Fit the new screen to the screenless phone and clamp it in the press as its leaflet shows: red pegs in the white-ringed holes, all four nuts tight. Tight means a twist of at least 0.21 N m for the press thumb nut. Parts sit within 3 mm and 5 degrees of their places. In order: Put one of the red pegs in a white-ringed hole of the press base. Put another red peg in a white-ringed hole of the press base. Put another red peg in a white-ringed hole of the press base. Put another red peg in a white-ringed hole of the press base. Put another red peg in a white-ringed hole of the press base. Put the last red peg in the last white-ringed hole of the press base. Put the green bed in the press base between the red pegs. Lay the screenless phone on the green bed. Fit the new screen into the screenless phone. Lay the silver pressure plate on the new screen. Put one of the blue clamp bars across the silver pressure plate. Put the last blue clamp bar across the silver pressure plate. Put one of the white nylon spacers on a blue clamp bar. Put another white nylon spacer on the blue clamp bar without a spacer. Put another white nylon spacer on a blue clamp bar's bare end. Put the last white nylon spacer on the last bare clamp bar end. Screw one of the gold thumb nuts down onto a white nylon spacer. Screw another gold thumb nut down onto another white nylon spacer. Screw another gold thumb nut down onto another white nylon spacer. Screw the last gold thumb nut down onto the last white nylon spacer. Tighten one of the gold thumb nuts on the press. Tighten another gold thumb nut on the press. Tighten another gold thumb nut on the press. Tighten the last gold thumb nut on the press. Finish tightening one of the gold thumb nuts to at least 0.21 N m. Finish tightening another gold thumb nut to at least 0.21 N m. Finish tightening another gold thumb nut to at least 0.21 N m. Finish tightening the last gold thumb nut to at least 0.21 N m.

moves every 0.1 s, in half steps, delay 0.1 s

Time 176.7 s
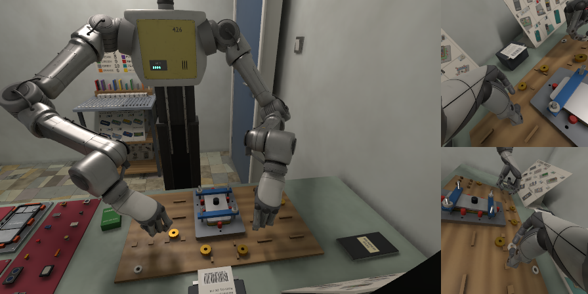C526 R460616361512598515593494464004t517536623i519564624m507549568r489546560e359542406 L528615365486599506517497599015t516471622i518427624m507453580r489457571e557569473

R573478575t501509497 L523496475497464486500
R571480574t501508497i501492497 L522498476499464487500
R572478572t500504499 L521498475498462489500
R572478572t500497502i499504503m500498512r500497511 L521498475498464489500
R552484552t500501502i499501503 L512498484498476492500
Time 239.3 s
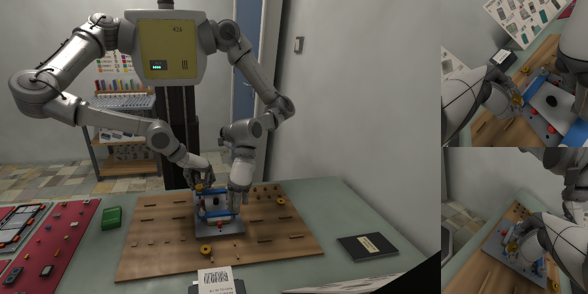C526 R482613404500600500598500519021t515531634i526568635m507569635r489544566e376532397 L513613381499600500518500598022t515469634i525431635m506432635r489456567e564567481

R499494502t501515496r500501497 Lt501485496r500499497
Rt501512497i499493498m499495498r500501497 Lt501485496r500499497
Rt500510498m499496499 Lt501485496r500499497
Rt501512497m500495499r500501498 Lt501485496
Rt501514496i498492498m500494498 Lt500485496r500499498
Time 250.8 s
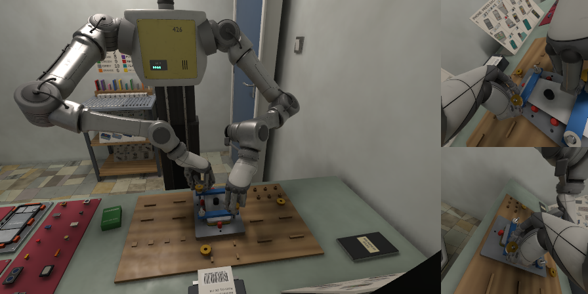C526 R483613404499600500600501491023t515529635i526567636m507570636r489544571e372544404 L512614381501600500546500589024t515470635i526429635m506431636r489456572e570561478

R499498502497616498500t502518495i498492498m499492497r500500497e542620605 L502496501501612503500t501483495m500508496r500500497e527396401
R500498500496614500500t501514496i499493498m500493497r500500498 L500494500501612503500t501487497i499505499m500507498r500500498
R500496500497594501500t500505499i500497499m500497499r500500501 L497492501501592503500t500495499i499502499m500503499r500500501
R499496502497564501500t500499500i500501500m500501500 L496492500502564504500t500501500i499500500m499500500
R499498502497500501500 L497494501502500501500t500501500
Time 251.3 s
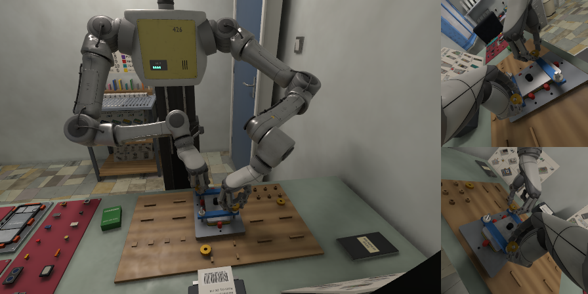C526 R483613404501600501548501412021t515531634i526568635m507569635r489544568e381573430 L513614381501600499599500513022t516468634i525430635m507430635r489456568e576539456

R499498502497432501500t500500499i500502500m500502500e449452439 L497496501501434498500t500501500i500499500m500499500
R496498502499398502500t500500499 L495498504501398498500t500501500e519548581
R494496501500390500500 L496498502499392502500e494588596
R497496501503388499500 L496498502499390502500
R499496502503388499500t500499501i499499500r500500502 L496498502497388501500t500498500i500498501r500500502e433620583
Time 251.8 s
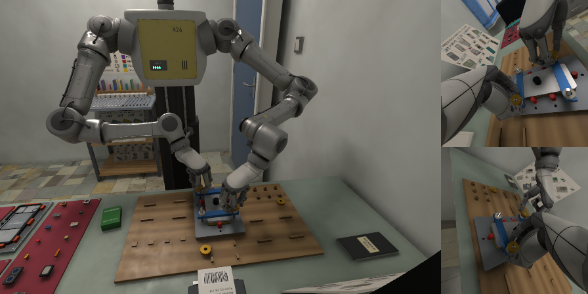C526 R482613404499600499585500448025t515529634i526570635m507572635r489544570e373561417 L513613381501600501580499560026t515470634i525428635m506428635r489456570e577547468

R498496499504406498500t500503501i499496500 L497498501496404500500i500502501m501504500
R497494498504432498500t500499500i500495500 L499498502497430498500t500499500i500503501m501505500r500500501
R495494497504462498500i500495500 L498498503497460498500i500506500m500505500
Rt501505499i500498499m500498500 L496498502498484499500t500498499i500502499m500501499
Rt501512498i499495498m500496499r500500498 Lt501491498i500504499m499504498r500500499
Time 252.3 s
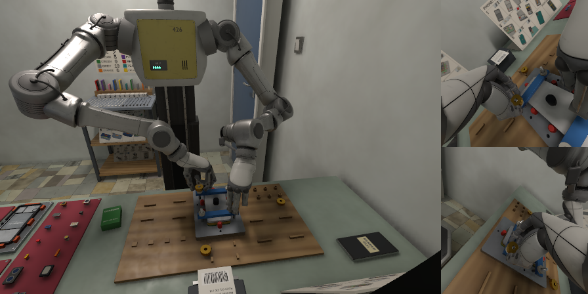C526 R483613404500600499598500518026t515528634i526568636m507572635r489544571e376531397 L513613381499600500520500598024t515471635i525430636m507431636r489456571e562569482

Rt502517496i498492497m500493498r500500497 Lt502485496i499506498m500506497r500500497
Rt501515496i498491497r500500497 L498498503499502497500t502481495i499508498m499508497
R500498504500530500500t501510498i499492498m500496499r500500497 L499498502499534497500t502483496r500500497
R501498506500576500500t500510498r500500497 L497500501501578498500t501484496m500509497r500500497
R501498503498606499500t501512497i499493498m500497498r500500497 L496500502500604500500t501484496m500508497r500500497
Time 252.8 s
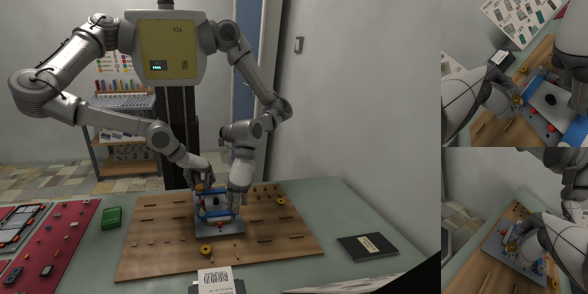C526 R482613404500600500599500511021t515531634i526568636m507569635r489544568e374535398 L513613381500600500528500596021t515468634i526431636m506431635r489456568e564567481

R497498501498614499500t501515496m500496498r500500497e504646612 L499498502502612501500t501483495r500500497e566376412
R497498501498616499500t501516496i498493498m500495498r500501497 L502500501503614502500t501483495i499506498r500499497
R500498500497616501500t501514496e567602600 L500500500503612502500t501485496m500507498
R498498499497596501500t500506499i499496499m500498499r500499500 L497496501502594504500t500494499i499503499m500503499r500500499
R497498501496568502500t500499500i500499500m500501500r500499502 L497496501502566504500t500501500i500501500m500501500r500501502
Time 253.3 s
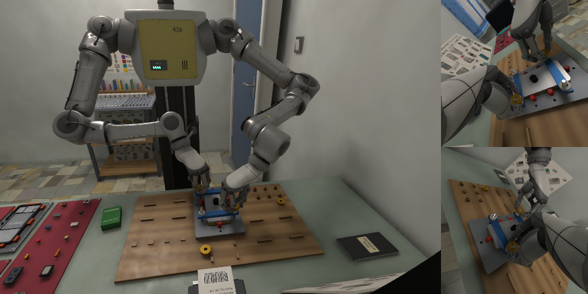C526 R482613404500600502563501422021t515532634i526568636m507570635r489544563e377569426 L513614381502600499596498529020t516468634i526431635m506432635r489455564e577540460

R499498502496506502500i500501500 L497498501502506501500t500501500i499500500m500499500
R499498502497438501500t500499500m500501500e452456445 L499500502501438498500t500501500i500499500
R496498502498400499500i500501500m500501500 L498498503501402498500t500501500m500499500e524538577
R494498501500390500500t500500499i500502500m500502500 L495496504499392502500t500502500i500500499m500499500e498584596
R496498502503388499500m500501500 L496498502496390502500e465614599
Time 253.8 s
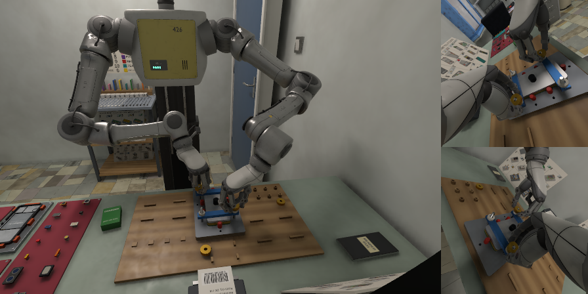C526 R483613404499600499572500431025t515529635i526569636m507571635r489544565e376567423 L513614381501600501591498541025t515470634i526429636m506429636r489456565e578541462

R499496502503388499500t500501500i499498500m500501501r500500503 L496498502497388501500t500498500i500501500m501501500r500500503
R498494499504404498500t501504501i500494500m500497501r500500506 L499498502497402501500t501494500i500504501m501505500r500500506
R497494498504430498500t500501500i500493499m500496500 L499498502497426498500t501494500
R496496500504486498500t500499500i500493500m500494500 L496500502497484498500t500498500i500501500m500501500
R497496501501552498500i499498499m500497499 L496502502499552497500t501492498i499503498m500503498r500500499
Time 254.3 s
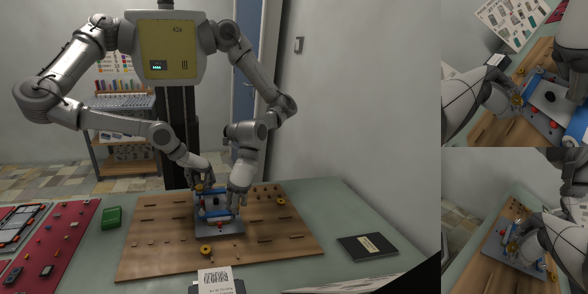C526 R483613404499600499599501512024t515529635i526568636m507570636r489543570e375535398 L513613381499600501526500596023t515470635i526431636m507431636r489457571e564567481

R496498502500596500500t501510498i499495498 L496500502499596497500t502485496i499505498m499506497r500500497
R496500500500612500500t502516497i498493497m499495498r500500497e498642608 L499496502500610500500t502482494i499507497m499509496e567380417
R496500500498616499500t502519495i498490497m499492497 L502496501502612501500t502483495i499507498r500500497
R497498501496614500500t501517496i498489497r500500497 L500496500502612501500t501483495i499508498m500509497r500500497
R497498501497600501500t501508498i499494498m500496498r499500500e570580583 L498494499501600503500t501492498i499504499m500505498r500500499
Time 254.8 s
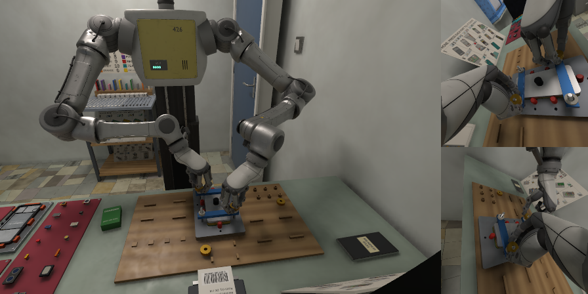C526 R483613404500600501580501440021t515531634i526567636m507569635r489544569e373563419 L513614381502600500586499552020t516468634i526432635m506431635r489456568e577545466

R497498501497576501500t500499500i500500499m500501500r500500502 L497492501502574504500t500501500i500501500m500500501r500500502
R497498501496522502500t500499500i500501500 L496494500502520501500i499500500m500499500
R496498502497450501500t500499500m500502500e461464456 L498496499501452498500t500501500i500499500
R498498503499404502500t500499500i500501500 L496498502501406498500m500499500e522538573
R496498502500390500500i500501500m500502500 L495498504499392502500t500501500i500499500m500499500e502580596
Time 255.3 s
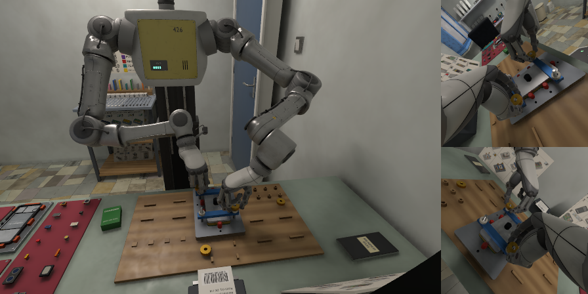C526 R483613403500600500553500415024t515529635i527568636m506570635r489544570e380572428 L513614381501600500598499519024t515470634i526429636m506429636r489456569e576538457

R498498503501388498500t500498499i499501499 L496498502498390503500t500501500i500499499m500499499e473606599
R498498503504386498500t500499500 L496498502497388501500t500501500i500499500
R497496501504398498500t501505500i499498500m500496500r500500501 L497498501497398498500t500499500i500504500m501505500r500500502
R495492497504424498500t501505500i499500500m500495500 L497498501497422498500i500504500m501504500
R497494498504474498500t500502500m500495500r500500501 L498498503497472498500i500505500m500505500r500500502
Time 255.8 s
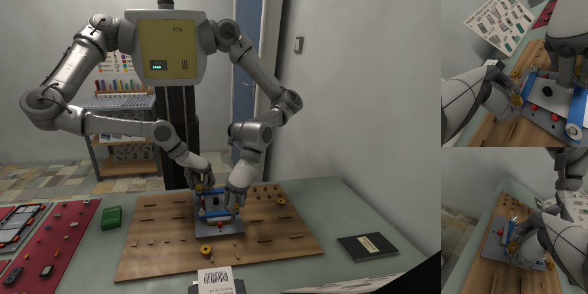C526 R483614404499600499600501498026t515528634i526570635m506571635r489544570e373542402 L512613381500600501540499592026t515471634i526429635m506429635r489456569e568563479

R499496502503540499500t500503499i500497499m500498499 L498500503498540499500m500500499
R498498503500588500500t501509498i499493498m500497498r500500499 L498500503499590497500t501493498i499502499m500503498
R498498503498610499500t501516496i499492498m500495497r500500497 L499498502500610500500t501487497i499504499m500506498r500500497e572382420
R497498501498614499500t501517496i499492498m500492497e523628605 L501498503502612501500t502482495i498507497m500509497
R499498502498614499500t501516496r500500497 L502496501502612501500t501484496r500500497
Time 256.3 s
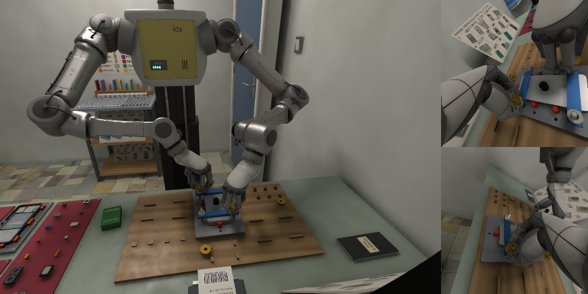C526 R482613404499600500592501461021t515531634i526568635m507569635r489544570e371556413 L512614381501600500571499570022t515470634i526432635m507431635r489456571e575551472

R499498502497604501500t501509498i499495499m500495499r500500499 L500496500502602501500t501491498i499504499m500505499r500500499
R499498502497580501500t500501500i499499500m500499500r500500501e566556564 L497494501502580504500t500499500i500501500m500501500r500500501
R499498502497552501500t500499500i499501500m500501500r500500502 L497494501502534504500t500501500i500500501m500499500r500500502
R499498502497524501500t500499500 L499498502503464499500t500502500i500499500
Rt500500499i500501499m500502499 L499498502501412498500e525528566
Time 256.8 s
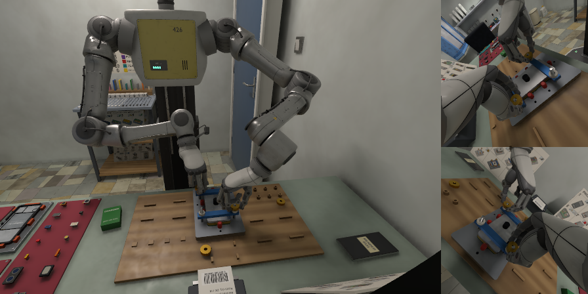C526 R482613403501600501536501407023t515530635i526569636m507569636r489544569e385575433 L513614381500600500600500504024t515470634i526431636m507430636r489456569e574538454

Ri500501500 L495498504500394500500t500502500i500500499m500499499e506572594
Ri500501500 L495496504497392501500t500501500e478604598
L496498502497388501500t500499500
L497498501496394500500t501497500i500502500r500500502
L497498501497416498500t501495500i499500500m500499500
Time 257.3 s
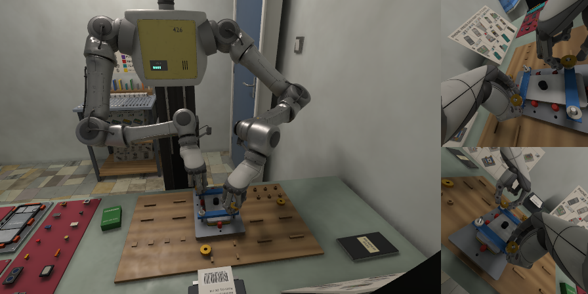C526 R482613404500600500533500406026t515529634i526571636m507571635r489544569e386576433 L512614381500600502559499581027t515471634i526429635m507428635r489456570e573556475

Lt501495500r500500501
L497500501499528497500t500496499i499502500m500501500
L497502501499586497500t501490497i499505499m500505499r500500497
L501498498500610500500t501485495i499508498m500507498e576380422
L503498499501612503500t501485496r500500497
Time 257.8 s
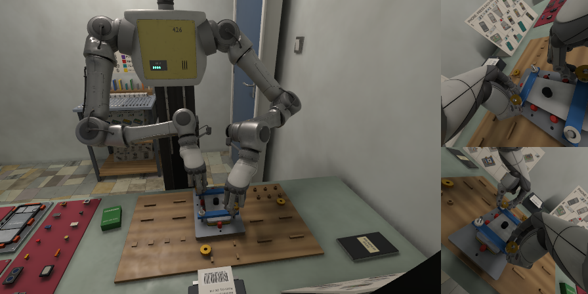C526 R482613404500600500534500406026t515529634i526571636m507571635r489544569e386576433 L512614381501600500553499585023t515469634i525431635m507429635r489456571e571559476

L503496499501612503500t501485496m499507498r500500497
L501494498501606503500t501490498i500504499m500504499r500500498
Rt500500501 L498494496501582503500t500498500i500501500m500501500r500500501
L497494498501556503500t500501500i499500500m501500500
L496494500502528501500t500501500i499499500m500499500
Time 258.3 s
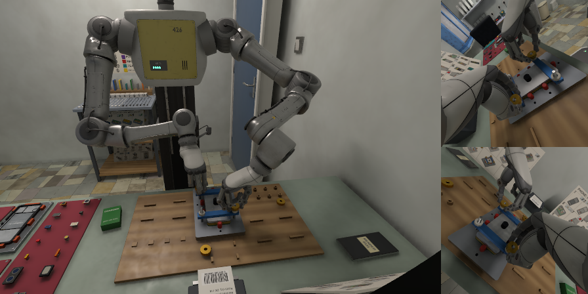C526 R482613403500600500534500406026t515529634i526571636m507571635r489544569e386576433 L513614381500600499600500508022t515468634i526431635m507429635r489456567e575538455

hold
Rt500501499
Lm500501500
hold
Lt500498499
R497500501 Lt501497499
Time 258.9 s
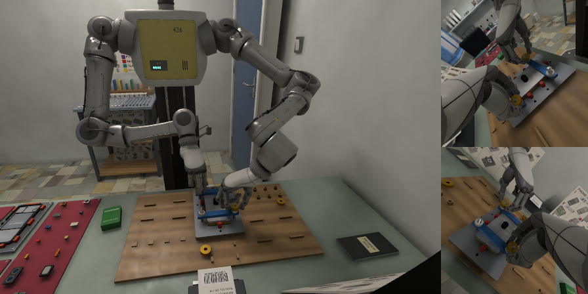C526 R482613404500600500534500406026t515529634i526571636m507571635r489544569e386576433 L512614381500600500600500496026t515471634i525430635m507429635r489456569e573538452

hold
hold
Rt500499500i500501500m500501501 L497496501
R496492502t500498500i500502500m500502501 L497490501t500500499i500497500m500496500
R494478501t499494500i500506500m500506500r500500501 L497472501t500502499i500496500
R490462501500498500500t499492500i500509500m500509500 L501454506498498499500t500499499i500499500m500499500
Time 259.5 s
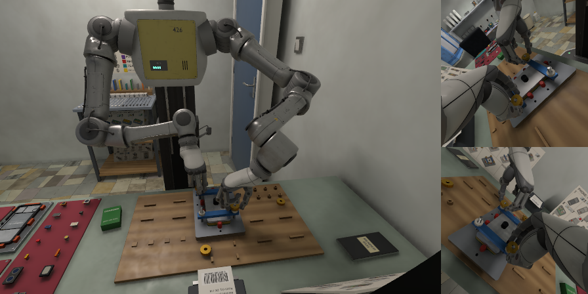C526 R482613403500600500534500406028t515528634i526572636m507572636r489544569e386576433 L512613381500600500600500496026t515471634i525429635m507428635r489456569e573538452

R471454498500486500500t498490500i500511500m500511500r500500501e467478474 L517456514498490499500t500501500i500498500m500499500
R448452493499472502500t498489500i500511500m500511500r500500501e433468464 L538470522500482500500t500502501i500498500m500499500r500500502
R434452491500466500500i500508500m500508500e412460463 L559496530502472501500t499503501i501497500
R431452489500466500500t499496500 L571522538502464501500r500500502
R433452490500466500500 L577534542500460500500
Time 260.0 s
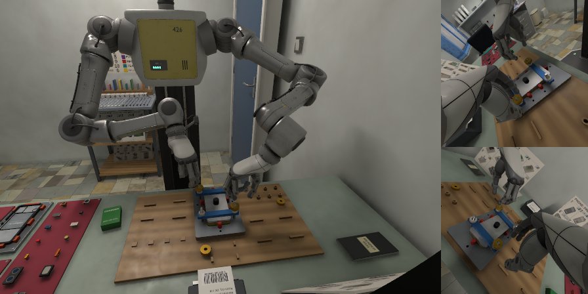C526 R473602402500600499549500413057t513514634i526587636m507587635r489544571e373570427 L520606385500600500600500508032t515473634i525425635m507425635r489456570e581532460

R436456492502466501500 L579534543500460500500t500501500
R449464494503474499500 L579534543500462500500
R463474495501482498500 L579534543498462499500m499499500
L577534542498462499500
R493496500 L574532540500464500500
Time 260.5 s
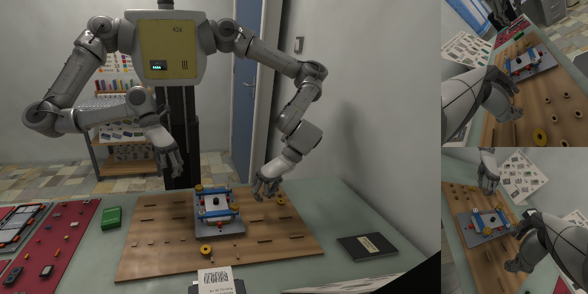C526 R459592400500600499569499428059t512513634i526588636m507589635r489544571e354559422 L541615395500600500590500544034t514475634i526424635m507424635r489456571e591531481

R497498501502500501500 L558526532500472500500
L536516521498480499500
L519508512499490497500
L507502507501496498500
L501500503500498500500
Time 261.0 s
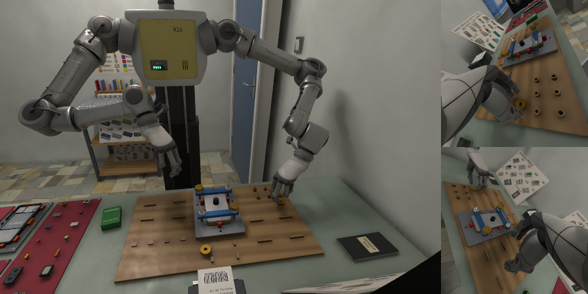C526 R458591399500600500570500429059t512513634i526588636m507589635r489544571e353558422 L555621402500600500578500563035t514475634i526424635m506424635r489456571e593530492

hold
hold
hold
hold
Le495514504
Le484544521
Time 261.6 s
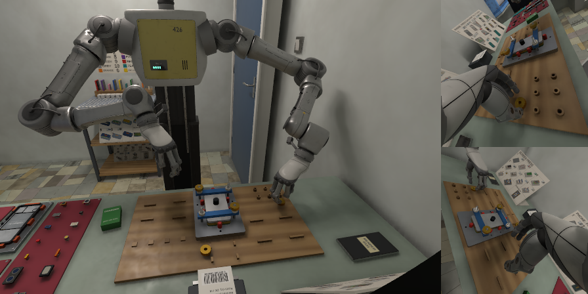C526 R458591399500600500570500429059t512513634i526588636m507589635r489544571e353558422 L556622403500600500577500563035t514475634i526424635m506424635r489456571e593530492

L496498502e471572531
Le461584532
R498500503 Le453586529
L497498501e446588522
Le436588514
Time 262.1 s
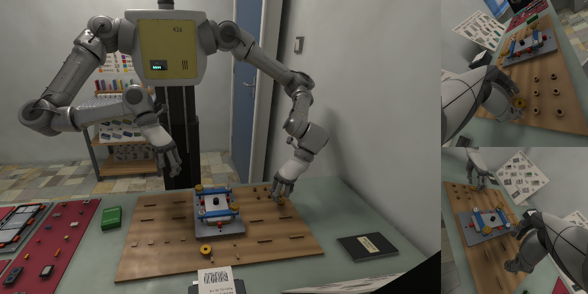C526 R458592400500600500570500429059t512513634i526588636m507589635r489544571e353558422 L555621403499600500577501563035t514475634i526424635m506424635r489456571e586547500

L498498499e429586507
Le422584500
Le414580490
L497498501e409574480
Le407566471
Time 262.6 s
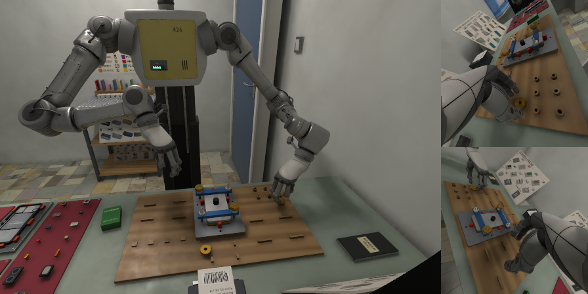C526 R458592400500600500570500429059t512513634i526588636m507589635r489544571e353558422 L556621403499600500577501564035t514475634i526424635m506424635r489456571e567569503

Le403558462
Le402548452
Le407536448
Le442520461
R499498502
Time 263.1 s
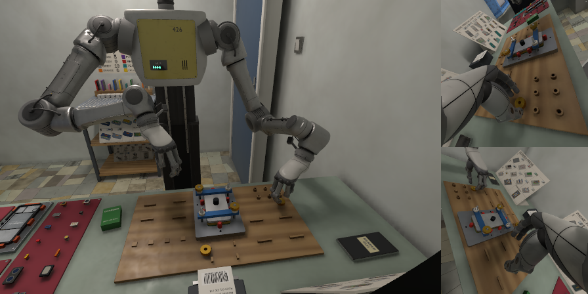C526 R458592400500600500570500429059t512513634i526588636m507589635r489544571e353558422 L556622403499600499577501564035t514475634i526424635m506424635r489456571e542583494

L498496499
hold
hold
R509508487t501504500i500497500m500497500 L498506499
R519520470500502500500t501507500i500494500m500493500 L498514499499500497500
